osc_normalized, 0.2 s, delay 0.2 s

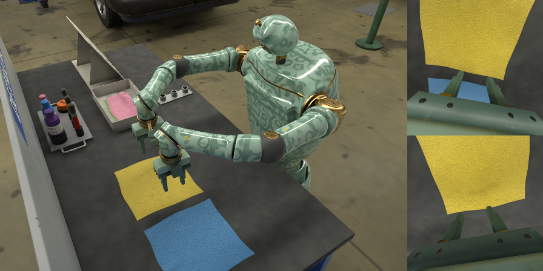R 643 -84 79, 1 0 -100, 100 -1 1, 52. L 647 120 78, 0 1 -100, -100 2 0, 52. Base. Camera 912 769 885, -38 -66 -65, -87 50 0

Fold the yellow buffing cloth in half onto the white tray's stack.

[0.054, -0.002, -0.114, 0.014, 0.002, 0.000, 0.05, 0.048, -0.010, -0.107, 0.000, 0.000, 0.000, 0.06, 0.000, 0.000, 0.000]
